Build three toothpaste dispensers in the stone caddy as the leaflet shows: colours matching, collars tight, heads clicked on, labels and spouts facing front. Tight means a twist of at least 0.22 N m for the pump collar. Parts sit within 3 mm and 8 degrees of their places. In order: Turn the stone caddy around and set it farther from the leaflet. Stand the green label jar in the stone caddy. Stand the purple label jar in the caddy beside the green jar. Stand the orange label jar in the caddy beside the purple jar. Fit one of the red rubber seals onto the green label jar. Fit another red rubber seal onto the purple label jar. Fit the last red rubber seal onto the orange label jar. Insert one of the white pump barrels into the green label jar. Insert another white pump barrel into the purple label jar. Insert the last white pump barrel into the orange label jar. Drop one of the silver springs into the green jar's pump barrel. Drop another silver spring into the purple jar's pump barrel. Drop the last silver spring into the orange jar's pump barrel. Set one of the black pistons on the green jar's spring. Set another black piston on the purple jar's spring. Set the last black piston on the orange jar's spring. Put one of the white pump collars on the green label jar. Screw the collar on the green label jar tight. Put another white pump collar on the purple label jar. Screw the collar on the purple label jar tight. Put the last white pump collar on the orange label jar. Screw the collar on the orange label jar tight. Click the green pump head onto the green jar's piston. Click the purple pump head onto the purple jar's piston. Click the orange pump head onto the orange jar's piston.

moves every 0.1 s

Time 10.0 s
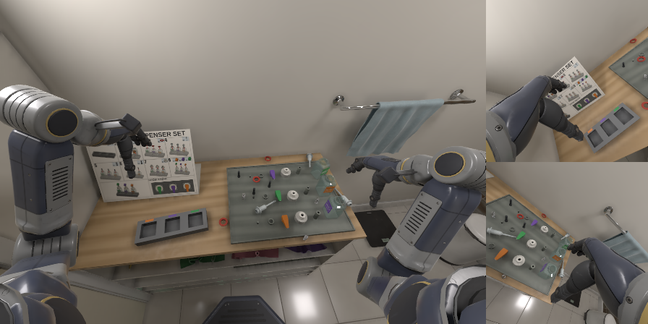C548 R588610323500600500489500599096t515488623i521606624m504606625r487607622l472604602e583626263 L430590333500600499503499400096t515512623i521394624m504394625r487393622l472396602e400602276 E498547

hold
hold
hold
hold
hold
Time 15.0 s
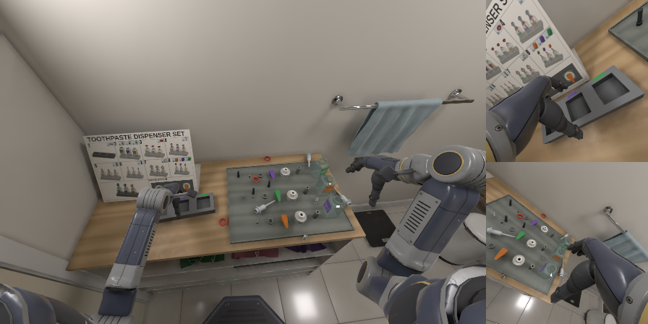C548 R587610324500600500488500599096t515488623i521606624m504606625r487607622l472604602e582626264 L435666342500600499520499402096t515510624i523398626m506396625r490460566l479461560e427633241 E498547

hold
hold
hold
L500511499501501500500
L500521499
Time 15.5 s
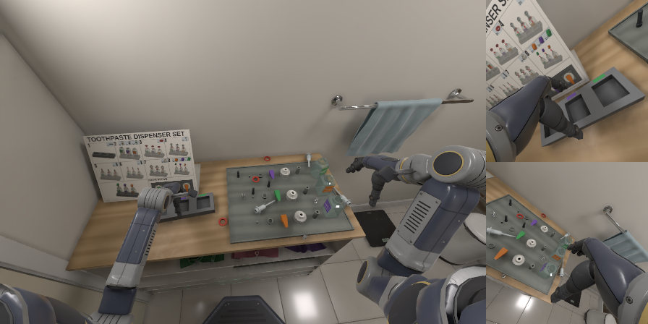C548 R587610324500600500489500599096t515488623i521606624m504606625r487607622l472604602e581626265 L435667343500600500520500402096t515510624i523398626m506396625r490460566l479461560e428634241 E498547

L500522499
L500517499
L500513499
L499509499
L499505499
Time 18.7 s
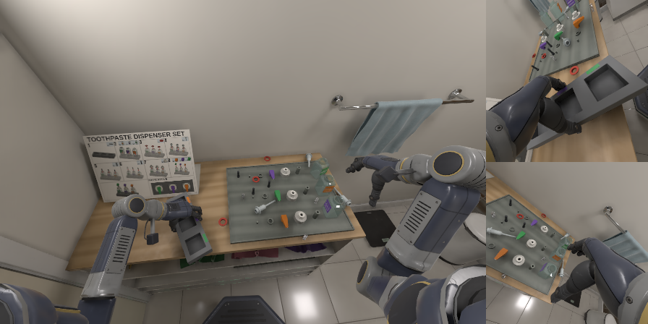C548 R587610324500600500488500599096t515488623i521606624m504606625r487607622l472604602e582626264 L447668320500600501410500456083t516500625i523402626m506403625r490457556l478458551e419630236 E498547

L505491480499536500500e469485519
L503492480499536500500e473485521
L499492480499536500500e476484521
L495493481499536500500e478484522
L489496489500536500500e480481528
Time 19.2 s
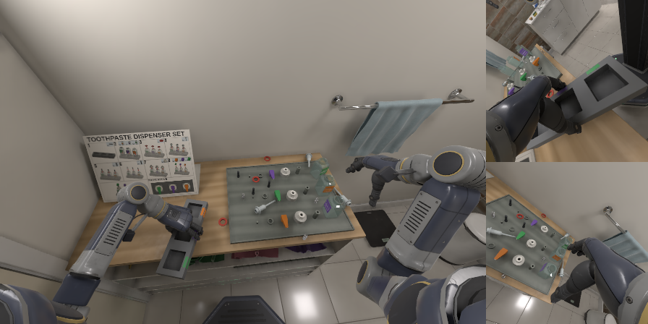C548 R587610324500600500488500599096t515488623i521606624m504606625r487607622l472604602e582626264 L447666310500600501403500524083t516500625i523402626m506403625r490457556l478458551e405622246 E498547

L484500497500536500500e482479535
L482502505499536500500e487477541
L483503511499536501500e493477544
L484504514500536501500e498477544
L485505515500536500500e503478541
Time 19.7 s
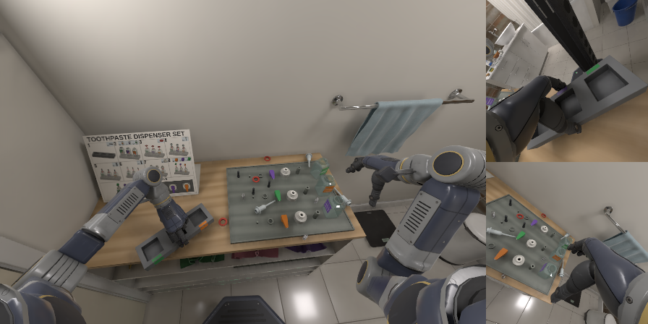C548 R587610324500600500488500599096t515488623i521606624m504606625r487607622l472604602e582626264 L438670313500600500441500581083t516500625i523402626m506403625r490457556l478458551e400611267 E498547

L485506517501535500500e508480539
L485507518501532500500e512482535
L485507518500523500500t500458496i500517502e513485529
L487505516500514501500e511489522
L492503510501507501500e507495513
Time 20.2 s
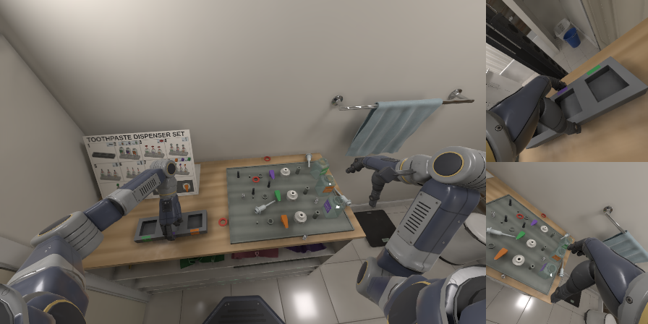C548 R587611324500600500489500599096t515488623i521606624m504606625r487607622l472604602e581626264 L430676323500600499488501599082t514500625i524402626m506403625r490457556l478458551e405603283 E498547

L498501502e504499505
L500499498e501499502
L500499498
hold
Lt503458496m499522498
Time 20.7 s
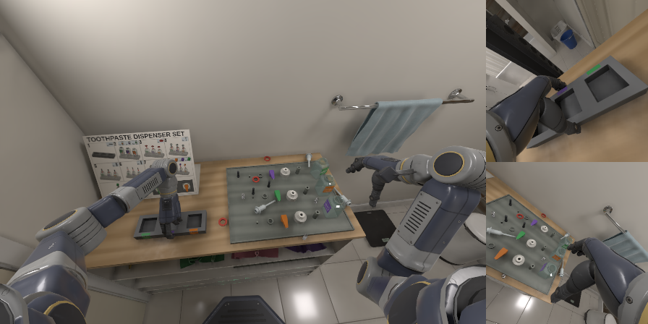C548 R587610324500600500489500599096t515488623i521606624m504606625r487607622l472604602e581626264 L429677324500600500490500599083t514500625i524402626m507403625r490457556l478458551e406602285 E498547

hold
hold
L500502498t502468499i499512502m499517499
L500501498501499500500t500489501i500504501m500506500
Lt500501500i500499500m500499500
L501498499t500502500i500498500m500498500
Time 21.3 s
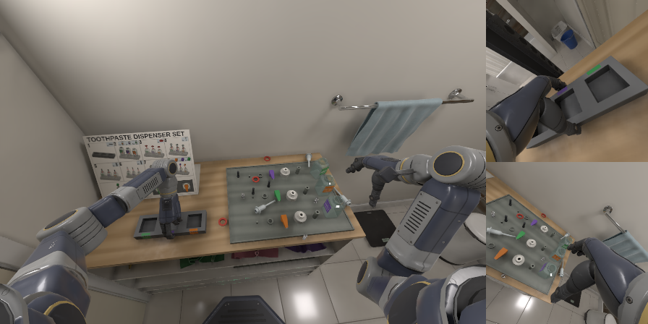C548 R587610324500600500489500599096t515488623i521606624m504606625r487607622l472604602e581626264 L429677324500600499489501599086t514503625i524401626m506402625r490457556l478458551e406602285 E498547

L503485501501495500500t500502500i500497500m500497500
L506472503500487500500t500502500i500497499m500496500
L512468505500475500500t500507499i500497499m500493500r500502504l500502504
L518469506500465500500t501507499i500497499l500501503
L520471506500461500500r500502507l500502506e492504488
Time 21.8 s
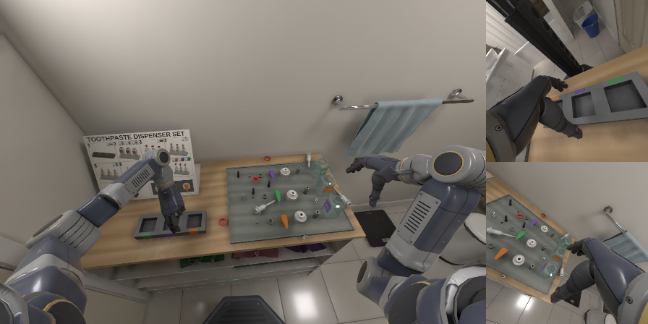C548 R587610324500600500488500599096t515488623i521606624m504606625r487607622l472604602e581626264 L434664327500600500455500589096t514510624i524396625m506394626r490459559l478460554e403602282 E498547

L520473507501461500500i499499500e491506485
L520475507501460499500t500501500r500500504l501501504e493510482
L521476507500460499500r500500502e495512480
L522475507500460500500r500500502
L524474508500461500500l500500501
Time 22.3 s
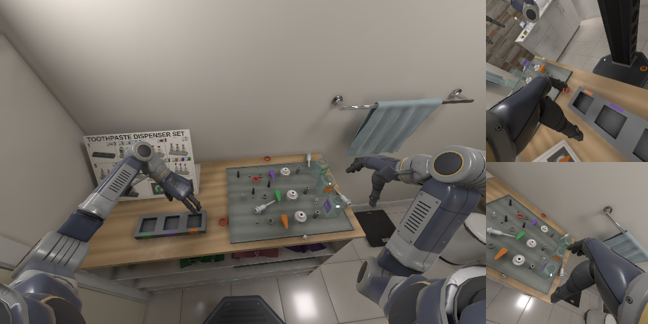C548 R587610324500600500488500599096t515488623i521606624m504606625r487607622l472604602e581626264 L446650332500600500406500533096t515512623i523395624m506394625r490460565l479461559e400608272 E498547

L525477508500468499500
L524482508500478499500i500499500
L516489505500488500500
hold
hold
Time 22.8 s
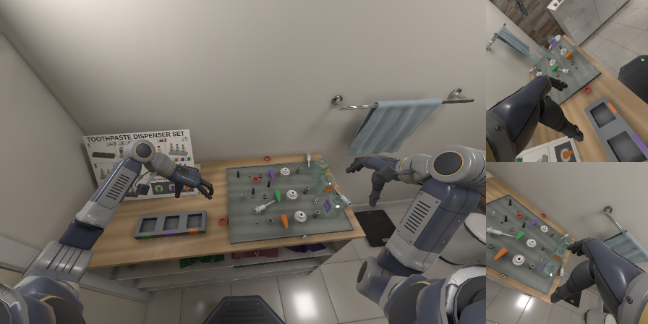C548 R587610324500600500489500599096t515488623i521606624m504606625r487607622l472604602e581626264 L456642335500600500400500497096t515512623i523395625m506394625r490460566l479461560e401611270 E498547

hold
hold
hold
B501498498
B503491492
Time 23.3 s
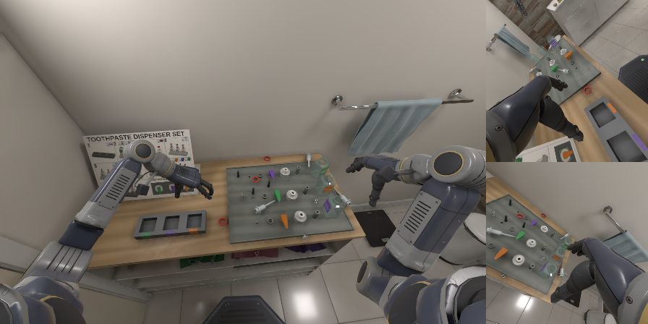C548 R587610324500600500489500599096t515488623i521606624m504606625r487607622l472604602e582626265 L456642335500600500400500498096t515512623i523395625m506394625r490460566l479461560e402611270 E498547

B507480483
B510469473
B513460465
B515453459
B517446454
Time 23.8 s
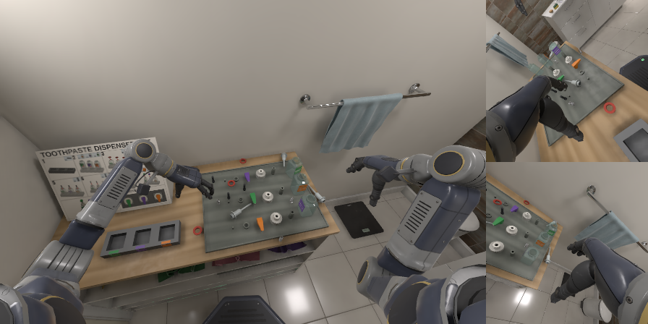C548 R588611324500600500489500599096t515488623i521606624m504606625r487607622l472604602e582626264 L456642335500600500400500498096t515512623i523395625m506394625r490460566l479461560e402611270 E498547

B518442450
B518439447
B518438446
B518439446
B518441448
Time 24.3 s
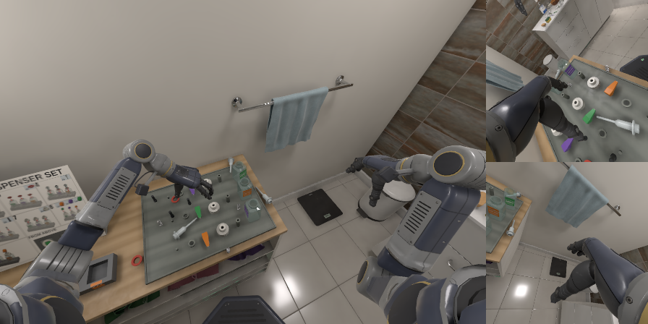C548 R587610324500600500488500599096t515488623i521606624m504606625r487607622l472604602e581626264 L456642335500600500400500498096t515512623i523395625m506394625r490460566l479461560e401611269 E498547

B517445453
B515452459
B513460465
B510469472
B507478481
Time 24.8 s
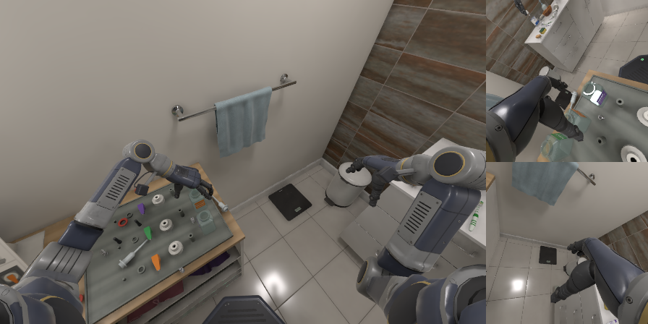C548 R587611324500600500489500599096t515488623i521606624m504606625r487607622l472604602e580626264 L455642335500600500400500498096t515512623i523395625m506393625r490460566l479461560e400611269 E498547

B504489490
hold
hold
hold
hold
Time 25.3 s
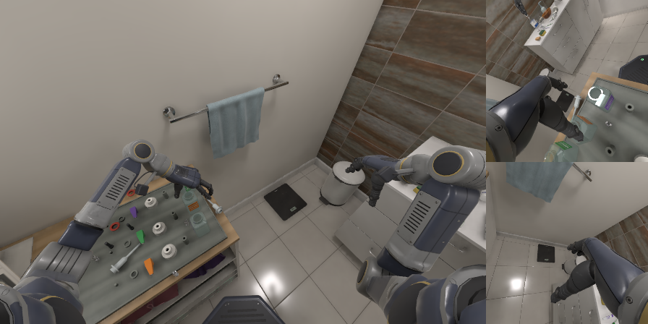C548 R587610324500600500488500599096t515488623i521606624m504606625r487607622l472604602e582626265 L456642335500600500400500498096t515512623i523395625m506394625r490460566l479461560e402611270 E498547

hold
hold
hold
hold
hold
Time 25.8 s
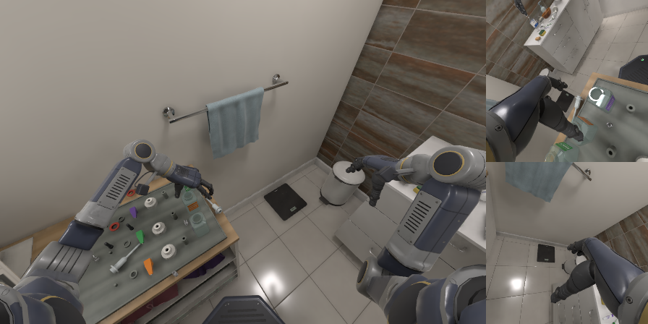C548 R587610324500600500489500599096t515488623i521606624m504606625r487607622l472604602e581626264 L456642335500600500400500498096t515512623i523395625m506394625r490460566l479461560e401611270 E498547

E507501
E529503
E561506
E594509
E621512
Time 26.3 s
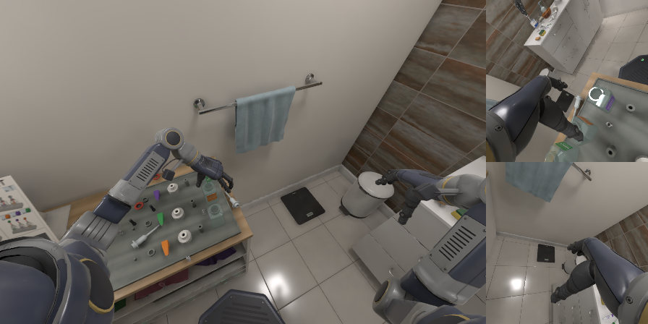C549 R606610303500600500510500599096t515488623i521606624m504606625r487607622l472604602e587625246 L480641342500600500402500519096t515512623i523395625m506393625r490460566l479461560e413610290 E511549

E636514
E638514
E626513
E601510
E567507
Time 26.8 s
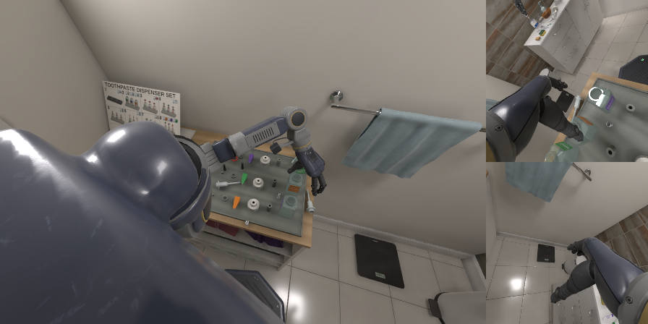C553 R630608218500600500572500569096t515488623i521606624m504606625r487607622l472604602e579624186 L559640329500600500438500578096t515512623i523395625m506393625r490460566l479461560e474609333 E551553

hold
hold
hold
hold
hold
hold
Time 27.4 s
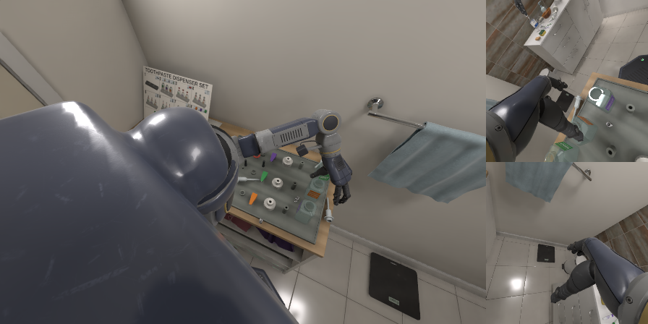C554 R628608202500600500580500560096t515488623i521606624m504606625r487607622l472604602e573623177 L571639321500600500448500585096t515512623i523395625m506394625r490460566l479461560e487608335 E558553

L500499500500498500500t500499501i500501501m500501500
L501494504500489500500t500491502i500510501m500509500
L503489509500478500500t500489502i500512501m500512500
L506490513500468500500t500487501i500511500m500512500
L508493516500462500500t500490500i500510500m500512500
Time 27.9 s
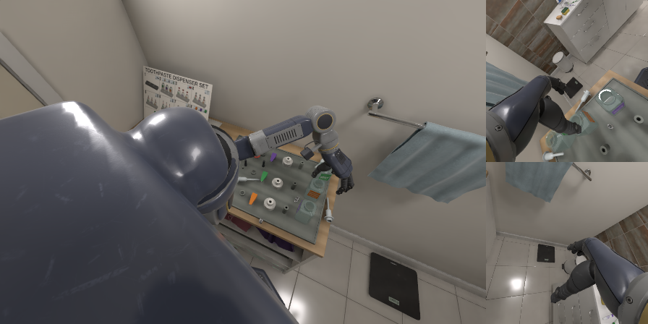C554 R628608202500600500580500560096t515488623i521606624m504606625r487607622l472604602e573623177 L573636326500600500419500559075t515499625i523409626m506407625r490460566l479461560e484611333 E558553

L508496517500460500500t500491500i500510500m500512500e490509491
L508497517500459500500t500492500i501503500m500505500
L507498516501458500500t500498500i501503500m500504500
L507499516501458499500t500499500
L508500515500458499500t500498500
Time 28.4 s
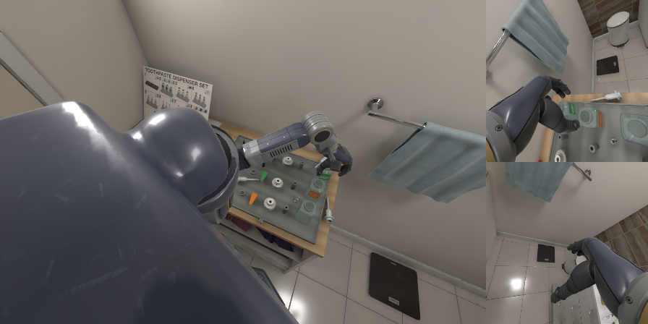C554 R628608202500600500580500560096t515488623i521606624m504606625r487607622l472604602e573623177 L578635336500600500401500483060t515491625i524417626m506417626r490460566l479461560e482616327 E558553

L507500515500458500500t500498500m500501500
L507501515501458501500t500498500e520501498
L507501515501458501500t500497499i499503499m500504499e525497501
L508502516500458500500t500499500i499500500m500501500e530495501
L508503516500459500500t500495500i500502500m500503500e534492501
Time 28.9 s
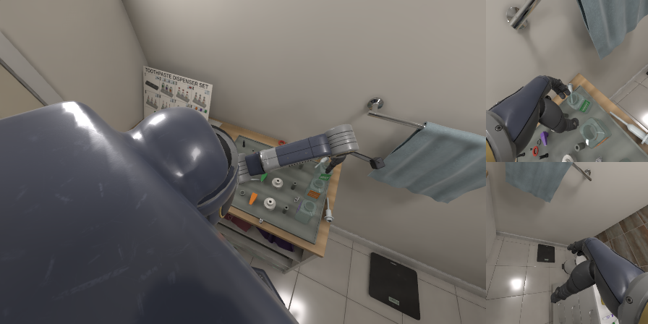C554 R628608202500600500580500560096t515488623i521606624m504606625r487607622l472604602e573623177 L582636345500600499444499417054t515488625i523419626m506419625r490460566l479461560e493617325 E558553

L508503517501459501500t500501500i500499500m500498500e537489502
L509504518501461500500i500499500e538486501
L508507517501469500500
L506509514500479500500
L503505508500490500500
